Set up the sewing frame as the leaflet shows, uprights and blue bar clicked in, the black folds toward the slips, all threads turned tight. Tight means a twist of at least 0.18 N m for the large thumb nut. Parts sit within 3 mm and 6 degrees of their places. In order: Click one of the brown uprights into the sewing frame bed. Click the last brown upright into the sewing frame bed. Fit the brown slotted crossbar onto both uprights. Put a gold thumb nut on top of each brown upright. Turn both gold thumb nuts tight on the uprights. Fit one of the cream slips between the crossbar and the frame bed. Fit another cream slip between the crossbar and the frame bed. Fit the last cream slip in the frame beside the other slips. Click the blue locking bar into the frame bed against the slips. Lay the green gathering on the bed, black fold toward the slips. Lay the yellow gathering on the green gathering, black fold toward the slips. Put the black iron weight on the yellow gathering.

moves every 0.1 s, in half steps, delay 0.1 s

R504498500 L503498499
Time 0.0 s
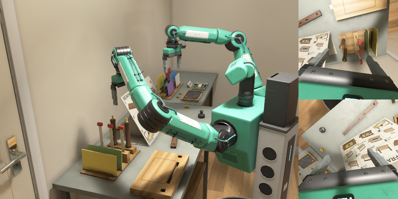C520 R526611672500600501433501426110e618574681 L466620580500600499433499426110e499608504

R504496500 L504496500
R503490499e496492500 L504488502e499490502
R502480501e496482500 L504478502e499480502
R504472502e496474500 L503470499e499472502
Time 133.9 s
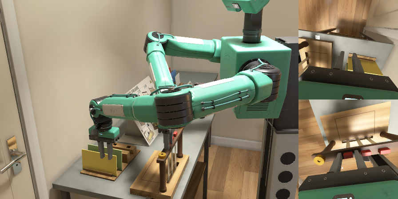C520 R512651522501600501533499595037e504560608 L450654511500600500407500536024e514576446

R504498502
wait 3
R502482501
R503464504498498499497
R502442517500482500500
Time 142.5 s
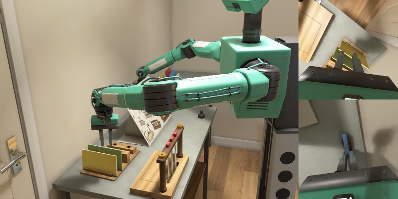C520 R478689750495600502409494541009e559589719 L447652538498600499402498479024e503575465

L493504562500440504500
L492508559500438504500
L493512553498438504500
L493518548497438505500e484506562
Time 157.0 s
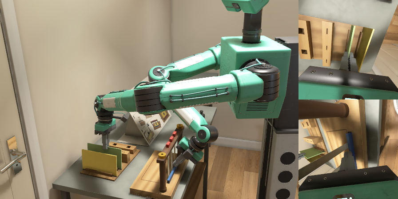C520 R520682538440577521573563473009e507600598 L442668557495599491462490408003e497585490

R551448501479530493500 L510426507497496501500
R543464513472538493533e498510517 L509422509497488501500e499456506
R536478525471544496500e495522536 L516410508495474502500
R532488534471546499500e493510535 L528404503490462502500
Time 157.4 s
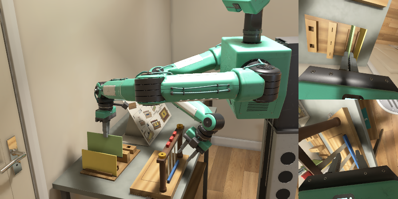C520 R530672539448583520565553446042e507601600 L444652559495599489468488406003e497576489

R531494541474548502500e490484524 L542422497488452501500
R528498546476548503500e491486527 L552448491487448500500
R526502554477550506500e492490529 L555472485483446498500
R521506560480550508500e490478524 L557492485484446496500
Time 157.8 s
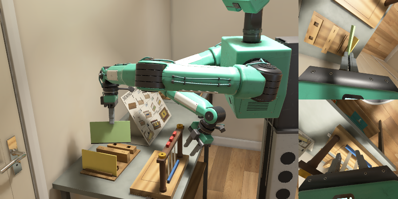C520 R536671548454587520540540417042e505601606 L453637557500598479503479402003e498565489

R518506566484552510500e489480526 L563510483484446496500
R518506570486552511500e490482529 L565518479483444494500
R515508575487552511500e489476530 L569528479482446491500
R512508581488554514500e490472529 L571536480483448489500
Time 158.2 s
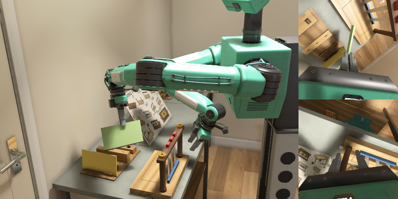C520 R540673563456586527502530405042e504597611 L466640553514594469541466415003e498564489

R511510584491554513500e493484535 L572544478484448487500
R509508588494554512500e491482543 L572546478485448486500
R509508592495554513500e491492556 L571550480486450484500
R507506596495554513500 L570554482487452482500
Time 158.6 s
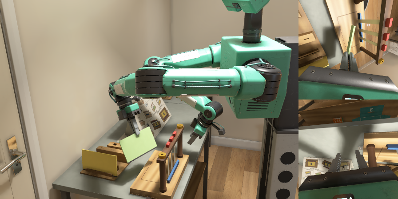C520 R542675581461584538461522410042e502593618 L481650548536588468565452441003e498569486

R506506598498552513500 L566552485488454480500
R504504601501552512500 L561550486489458481500
R505504604502554510500 L552544486494468486500
R504502606502552510500 L541538490496480491500
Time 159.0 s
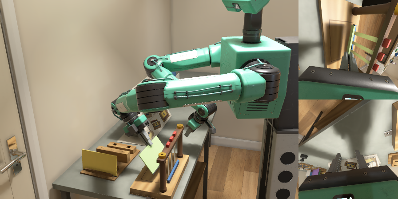C520 R543676606473581552424515437042e503595643 L496663544558578477572438471003e499582478

R504500606502552510500 L529528492498490495500
R504496606504552509500 L520518497
R505496608505550507500
R505494608505550507500 L503500499
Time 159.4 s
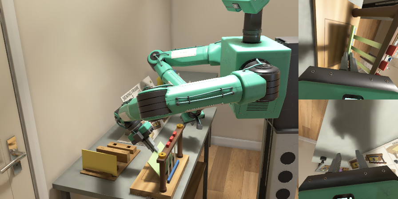C520 R543676627488579561406511466042e508593663 L500667543561576479572435475003e500585476

R505492608505552507500e577476639
R509490608505552507500
R512490607506550505500
R515490607505550503500
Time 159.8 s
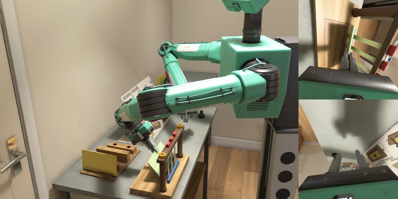C520 R545675651508576564400507505042e524588692 L500667543561576479572436474003e500585476

R522490606505552503500
R528492602507550504500e630490592
R537496598508550502500e637502579
R547502592506550501500e641512563
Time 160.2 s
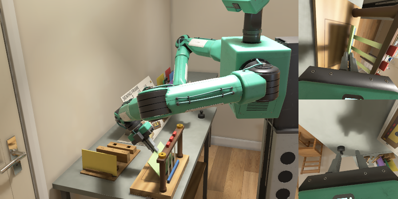C520 R551674677535574558412504547042e559583719 L500667543561576479572436474003e500585476

R560510580506548501500e629512546
R569520567506546501500e611512530
R561524547506540501500
R548526529505530498500
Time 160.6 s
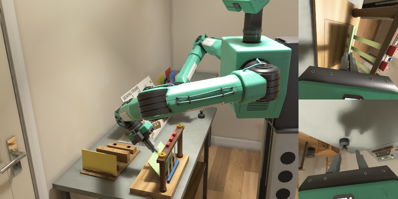C520 R565678693552572546433501574042e584585727 L500667543561577479572436474003e500585476

R532522516503516499500
R520516510 L501500498
R510508503
R504502500
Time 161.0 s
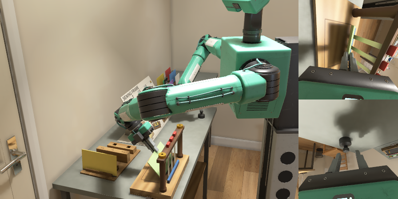C520 R570681695556571543439500579042e587585727 L500667543561576479572436474003e500585476

hold
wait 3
R502498496 L502498496
R501498494 L503498495
hold
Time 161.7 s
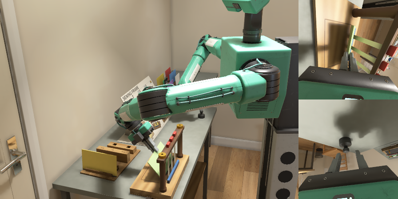C520 R570682695556571543439500579042e587585727 L500667543561576479572436474003e500585476

hold
hold
L505506498497502501500
L510510498496502503500
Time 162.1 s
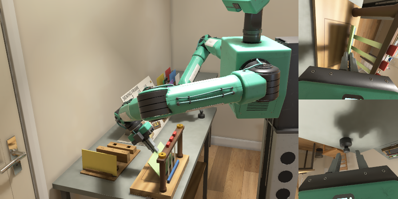C520 R570682695556571543439500579042e587585727 L500667542561576479572436474003e500585476

L510512498
L508510497
L498516499
L487520503
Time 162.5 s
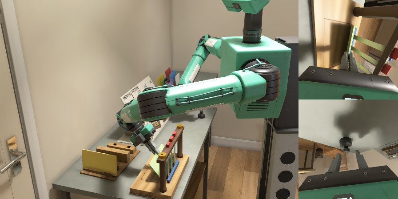C520 R570682695556571543439500579042e587585727 L501670542560577477573436475003e500586477

L482526504500502500507
L482532504499502502507
L484536505501500503507
L485536503501500503507e498520521
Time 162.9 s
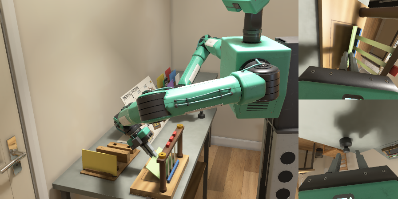C520 R570682695556571543439500579042e587585727 L497676544560576476572435475007e499592482

L487534503501500503507e499516520
L490532502501500503507e499518520
L493528501501500503507
L496520498499500502507
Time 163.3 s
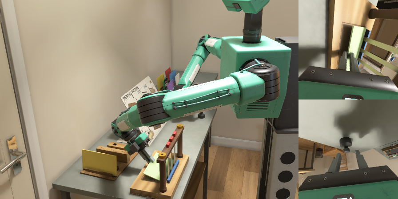C520 R570682695556571543439500579042e587585727 L494682545560576477572435475009e499594485

L499512497499500502507
L501504498
L501500498502500501507
hold
